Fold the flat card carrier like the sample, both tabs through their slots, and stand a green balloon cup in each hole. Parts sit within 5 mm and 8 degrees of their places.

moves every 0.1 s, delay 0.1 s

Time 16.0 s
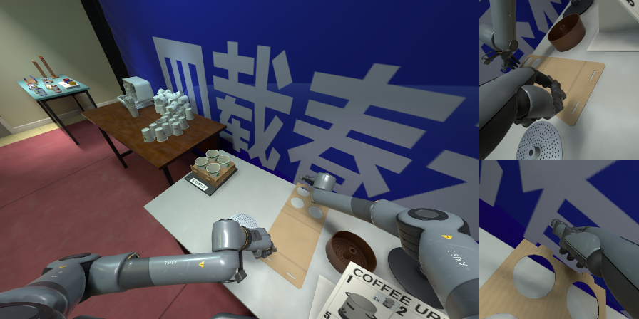C541 R600672384492599505561501580000t567595579i527581605m506585611r484579606e597579284 L518651301500600500408500461000t536423594i529394623m506460565r487462560e408606271

R498520497501500500500 L500539503
R496515494 L500537502
R494509491e507498497 L500529500
R492502490 L500518500
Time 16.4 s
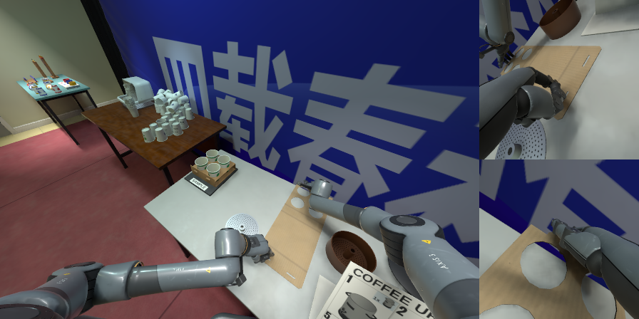C541 R599680383492599506561500580000t567595579i527581605m506585611r484579606e591585283 L518667303500600500408500460000t536423594i529394623m506460565r487462560e410609268

R495500493 L500509500
hold
Li500496497
Li501496497
Li501495496
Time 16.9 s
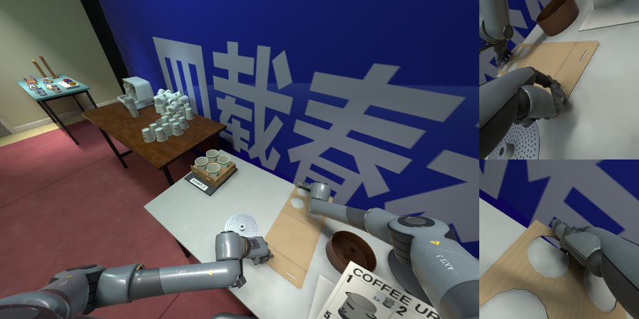C541 R597680380492599506561500579000t567595579i527581605m506585611r484579606e594584282 L518670303500600500408500460000t536423594i529394623m506460565r487462560e411610267

hold
L500502500i500497496
L500502500i500499499
hold
